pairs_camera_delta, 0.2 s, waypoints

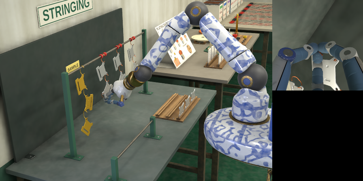R -127 43 1749, -62 46 63, -63 -78 -5, 0, tips 0 -7 146, 8 4 146, -7 4 147. Base. Camera 855, -4 -92 -38

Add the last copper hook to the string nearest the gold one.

position x=-3 y=+6 z=+3 rotation rx=+4.8 ry=-3.7 rz=+8.6 thumb thumb_x=+0 thumb_y=+2 thumb_z=-1 index index_x=-4 index_y=-1 index_z=-2 middle middle_x=+2 middle_y=-2 middle_z=-1 | base forward=+0 left=+0 turn_left=+0.0
